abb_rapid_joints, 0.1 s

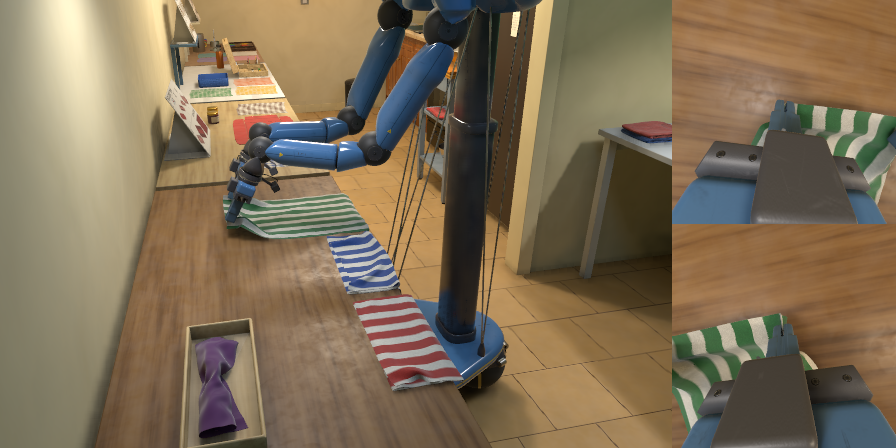R joints -14 21 75 -7 -69 15, 654 -104 858, 47 0 -88, 0 -100 0, 2. L joints -14 23 73 -7 -69 15, 667 95 867, 47 0 -88, 0 -100 0, 2. Torso joints 720. Base. Camera 661 1637 1540, -18 -89 -42, -98 21 -2
T_ROB_R: MoveAbsJ [-13.5,20.7,75.4,-7.0,-68.7,14.7], vmax, fine, tool0;
T_ROB_R: g_MoveTo 2.4;
T_ROB_L: MoveAbsJ [-14.0,23.4,73.0,-6.7,-69.3,14.8], vmax, fine, tool0;
T_ROB_L: g_MoveTo 2.4;
Set_torso [720.0];
Set_base [0.0,0.0,0.0];

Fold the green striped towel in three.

T_ROB_R: MoveAbsJ [-14.0,17.4,82.9,-7.3,-71.4,14.8], vmax, fine, tool0;
T_ROB_R: g_MoveTo 0.0;
T_ROB_L: MoveAbsJ [-14.9,19.6,82.2,-7.6,-73.2,15.1], vmax, fine, tool0;
T_ROB_L: g_MoveTo 0.0;
